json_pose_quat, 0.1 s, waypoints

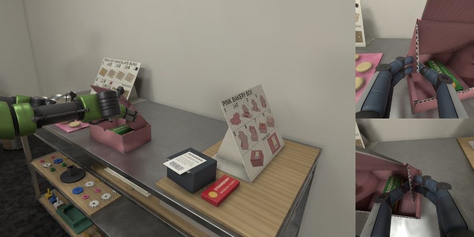R 616 -68 146, 80 32 -50, 35 -94 -4, 0, tips 0 -10 144, 12 4 144, -12 5 143. L 566 136 119, 98 -4 -20, -4 -100 -2, 0, tips 0 6 144, 12 -9 146, -12 -8 146. Base. Camera 190 -832 463, 62 70 -35, 76 -65 2
{"right": {"position": [0.616, -0.068, 0.146], "rotation": [0.104, -0.855, -0.144, -0.487], "gripper": 0.000, "thumb": [0.000, -0.010, 0.144], "index": [0.012, 0.004, 0.144], "middle": [-0.012, 0.005, 0.143]}, "left": {"position": [0.566, 0.136, 0.119], "rotation": [0.005, 0.774, -0.022, 0.633], "gripper": 0.000, "thumb": [0.000, 0.006, 0.144], "index": [0.012, -0.009, 0.146], "middle": [-0.012, -0.008, 0.146]}, "base": [0.000, 0.000, 0.000]}

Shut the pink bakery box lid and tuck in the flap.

{"right": {"position": [0.616, -0.068, 0.142], "rotation": [0.102, -0.851, -0.147, -0.494], "thumb": [0.000, 0.009, 0.135], "index": [0.012, -0.020, 0.129], "middle": [-0.012, 0.000, 0.141]}, "left": {"position": [0.566, 0.136, 0.115], "rotation": [0.005, 0.770, -0.024, 0.638], "gripper": 0.001, "thumb": [0.000, -0.014, 0.131], "index": [0.012, 0.009, 0.137], "middle": [-0.012, 0.010, 0.137]}}
